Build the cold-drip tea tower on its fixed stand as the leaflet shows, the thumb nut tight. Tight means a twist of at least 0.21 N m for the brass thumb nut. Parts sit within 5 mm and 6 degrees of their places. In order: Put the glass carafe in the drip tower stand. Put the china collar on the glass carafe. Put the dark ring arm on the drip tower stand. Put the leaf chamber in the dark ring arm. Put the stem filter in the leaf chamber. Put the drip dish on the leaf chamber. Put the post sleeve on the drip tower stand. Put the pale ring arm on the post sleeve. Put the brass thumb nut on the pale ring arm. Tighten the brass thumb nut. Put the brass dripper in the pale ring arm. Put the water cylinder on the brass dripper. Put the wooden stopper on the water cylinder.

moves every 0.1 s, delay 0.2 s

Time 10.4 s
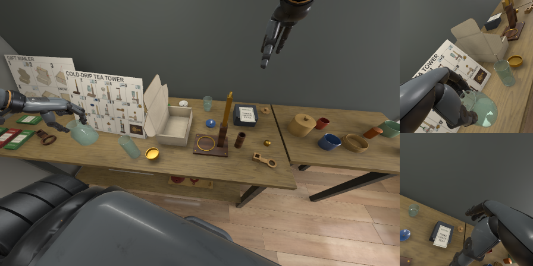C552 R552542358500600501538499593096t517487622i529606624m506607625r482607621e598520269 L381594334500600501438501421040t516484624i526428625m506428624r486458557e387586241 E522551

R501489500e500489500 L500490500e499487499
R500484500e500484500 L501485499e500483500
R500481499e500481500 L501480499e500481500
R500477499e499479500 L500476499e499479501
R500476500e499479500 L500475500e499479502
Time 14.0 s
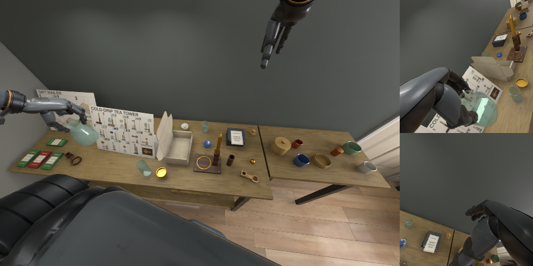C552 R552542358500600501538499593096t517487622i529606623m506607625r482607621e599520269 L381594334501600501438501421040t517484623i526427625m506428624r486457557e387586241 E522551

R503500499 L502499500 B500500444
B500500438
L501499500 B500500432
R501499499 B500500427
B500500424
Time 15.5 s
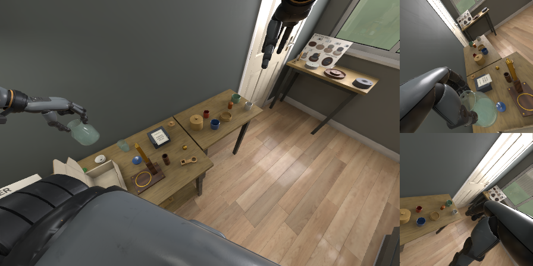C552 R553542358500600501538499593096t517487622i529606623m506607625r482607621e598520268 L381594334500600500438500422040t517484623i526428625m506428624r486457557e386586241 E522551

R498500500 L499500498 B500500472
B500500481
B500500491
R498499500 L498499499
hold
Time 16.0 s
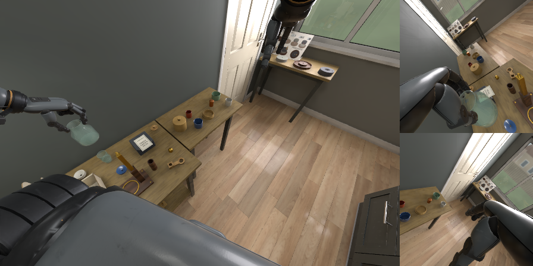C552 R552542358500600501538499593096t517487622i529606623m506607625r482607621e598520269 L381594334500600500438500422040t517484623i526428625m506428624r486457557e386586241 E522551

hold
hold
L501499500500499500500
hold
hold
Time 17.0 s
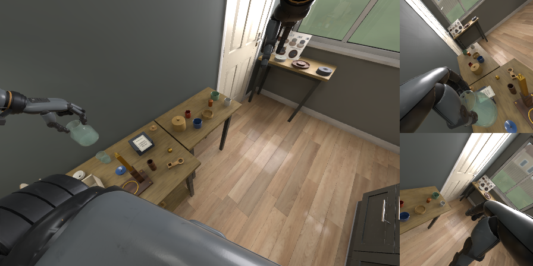C552 R552542358500600501538499593096t517487622i529606623m506607625r482607621e598520269 L381596332500600500440500420040t517484623i526428625m506428624r486457557e388587239 E522551

L499540470501488500500
L499542470500488500500
L503544472500487500500
L508545476500487500500
L514546480500487500500
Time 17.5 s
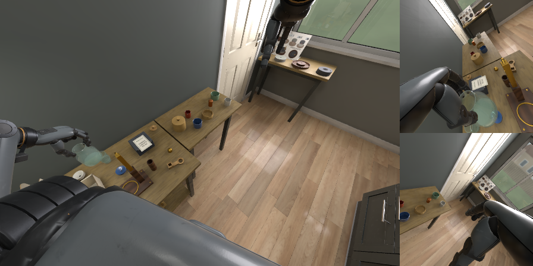C552 R552542358500600501538499593096t517487622i529606623m506607625r482607621e598520269 L380617318500600501457501409040t517484623i526428625m506428624r486457557e402596220 E522551

L519546484500487500500
L524544488500488500500
L528543492500488500500
L528540495500488500500e535502487
L527537497500489500500e520492484
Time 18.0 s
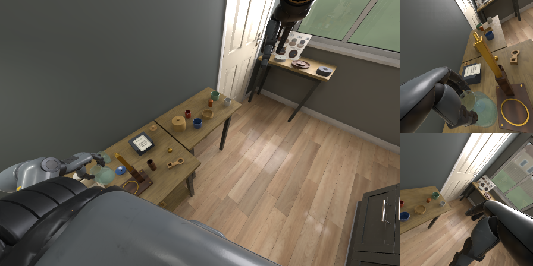C552 R552542358500600501538499593096t517487622i529606623m506607625r482607621e598520269 L388643307500600501481501402040t517484623i526428625m506428624r486457557e425603207 E522551

L522532497501490500500e511490486
L517527497501492500500e507493490
L512522498500495500500e501495494
L508517498e497496497
L504509499e497497498
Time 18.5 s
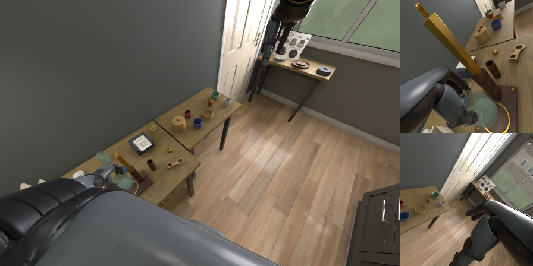C552 R552542358500600501538499593096t517487622i529606623m506607625r482607621e598520269 L401662305499600501501501400040t517484623i526428625m506428624r486457557e437601200 E522551

Le498498499
hold
hold
L498505499499500500500
L497510498498500501500
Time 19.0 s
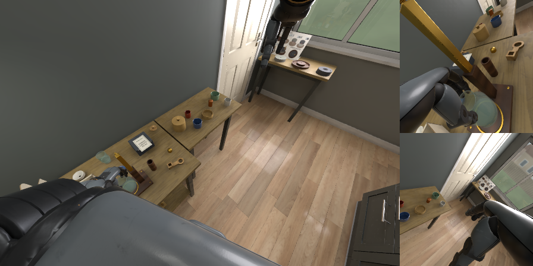C552 R552542358500600501538499593096t517487622i529606623m506607625r482607621e598520269 L404667304499600501503501400040t517484623i526428625m506428624r486457557e436600199 E522551

L497510498
L498508498
hold
hold
hold
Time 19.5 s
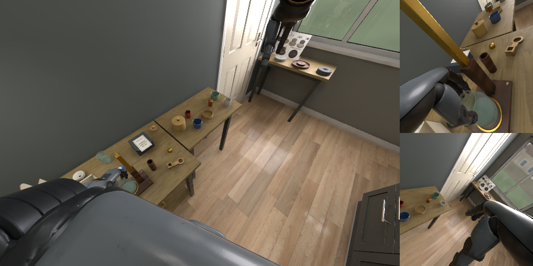C552 R552542358500600501538499593096t517487622i529606623m506607625r482607621e598520269 L402672303498600499503499400040t517484623i526428625m506428624r486457557e435601200 E522551

L500501500
L500502500
L500503500
L500503500
L500503500
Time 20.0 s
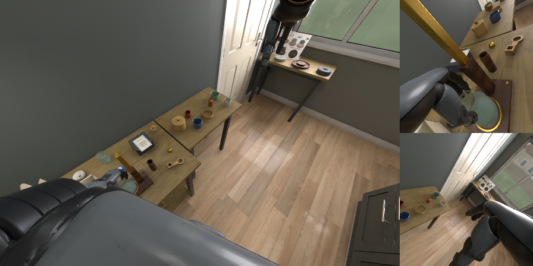C552 R552542358500600501538499593096t517487622i529606624m506607625r482607621e598520269 L402673303498600499503499400040t517484623i526428625m506428624r486457557e435601201 E522551

L500502500
L500502500
L500502500
L500502500
hold
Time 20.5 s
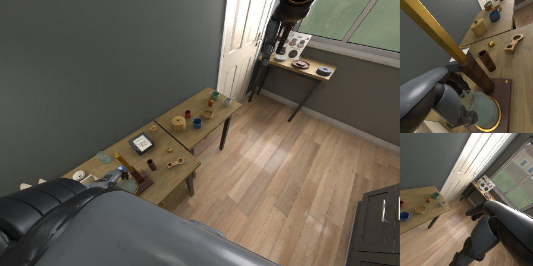C552 R552542358500600501538499593096t517487622i529606624m506607625r482607621e598520269 L402674303498600499503499400040t517484623i526428625m506428624r486457557e435602201 E522551

L500499500
hold
hold
hold
hold
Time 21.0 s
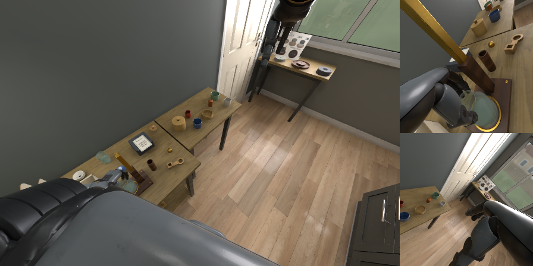C552 R552542358500600501538499593096t517487622i529606623m506607625r482607621e598520269 L402674303498600499503499400040t517484623i526428625m506428624r486457557e435602201 E522551

hold
L500500500t501490499i500505500m500505499
Lt500499500i500501500m500501500
Lt500501500i500499500m500499500
Lt500501500i500498500m500498500
Lt500502500i500498500m500498500
Lt500502500i500497500m500497500
Lt500508500i501491500m500489500r500502504
Li501489500m500488500r500503506
Lt500505500r500503507
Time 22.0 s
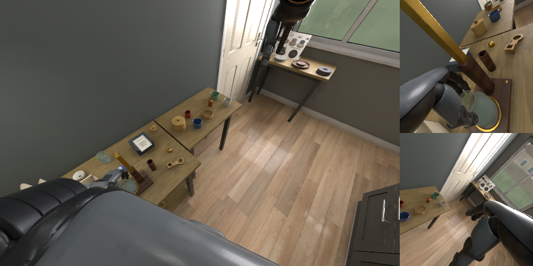C552 R552542358500600501538499593096t517487622i529606624m506607625r482607621e598520269 L402674303498600499503499400046t516488624i526425625m506425625r486457557e435602201 E522551

Lr500501506
Lr500500504
Lr500500503
Lt501499500
hold
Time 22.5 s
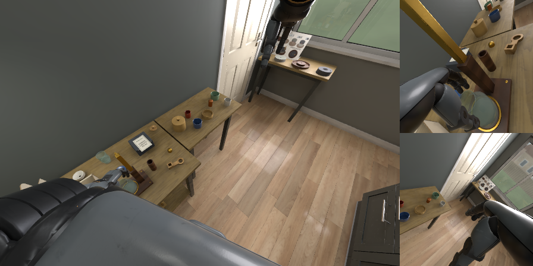C552 R552542358500600501538499593096t517487622i529606623m506607625r482607621e598520269 L402674303498600499503499400064t516494624i527414625m506414625r487460565e435602201 E522551

hold
L500488500500499500500t500506500i501493500m500494500
L497476500500498500500t500509500i501490500m500490500
L483472503500495501500t500509500
L468474507500491503500
L457480511500488503500
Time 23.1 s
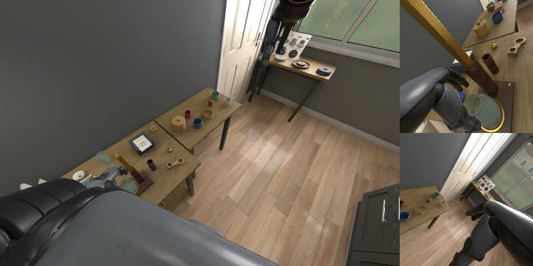C552 R552542358500600501538499593096t517487622i529606623m506607625r482607621e598520269 L401667303498600499506499400076t517500624i528406625m506407625r487460567e435601200 E522551

L451487513499487503500
L449491514499487504500
L449492514499488504500e475506522
L449492514499488504500e469501521
L449492514499487504500e472502524
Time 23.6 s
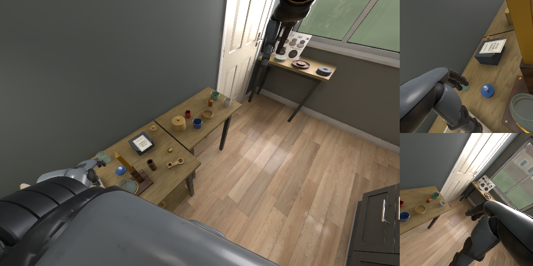C552 R552542358500600501538499593096t517487622i529606624m506607625r482607621e598520269 L375659310492600497528499404083t517503624i528404625m506404625r487460567e427605208 E522551

L449493514499487504500
L449493514499487504500
L448495514498487504500
L449499515498487504500
L452511514498488504500
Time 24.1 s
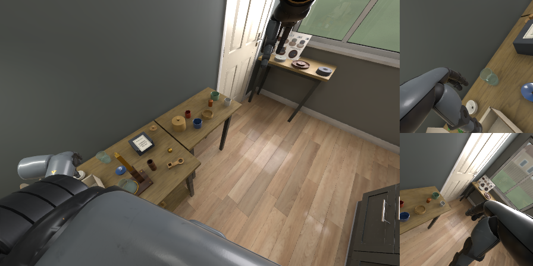C552 R552542358500600501538499593096t517487622i529606623m506607625r482607621e598520269 L347654318488599492551499414083t517503624i528404625m506404625r487460567e412606223 E522551

L457523512498488504500
L470534509498488503500
L483541506498489503500
L493539504498491503500
L498534502499493503500
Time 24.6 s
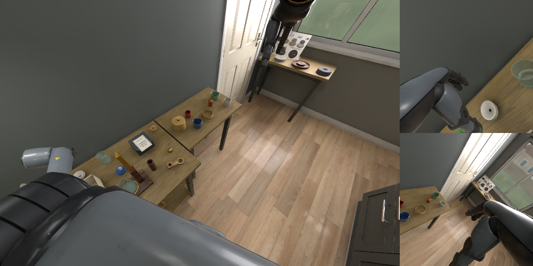C552 R552542358500600501538499593096t517487622i529606624m506607625r482607621e598520269 L325665324486598485570499428083t517503624i528404625m506404625r487460567e405608244 E522551

L500528501499495502500
L501521500
L500511500500499501500
hold
hold
